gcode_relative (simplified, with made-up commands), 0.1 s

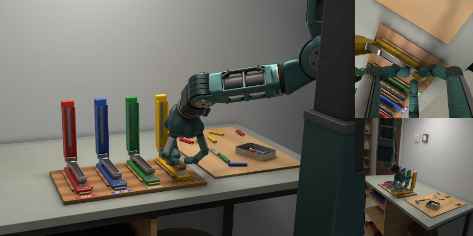R 327 184 47, 21 0 -98, -98 -1 -21, 20, tips 0 -18 136, 16 9 137, -15 9 136. Base. Camera -759 659 473, 89 -38 -25, -39 -92 3

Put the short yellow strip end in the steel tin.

G91 G1 X0.4 Y-0.3 Z0.0 A0.0 B0.0 C0.0 S10.5
M100 (thumb) 0.0 1.1 0.0
M100 (index) -1.6 -0.4 0.1
